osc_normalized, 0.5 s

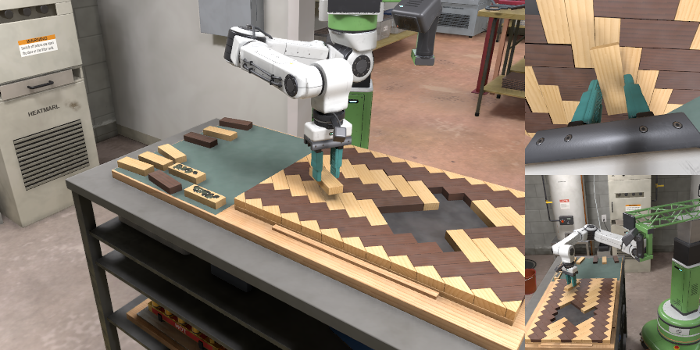R 806 -45 105, -1 0 -100, 47 -89 0, 34. Base. Camera 1833 -21 618, -88 -15 -45, -16 99 -2

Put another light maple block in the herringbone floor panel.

[0.402, 0.602, -0.025, -0.003, -0.005, -0.221, 0.46, 0.000, 0.000, 0.000]
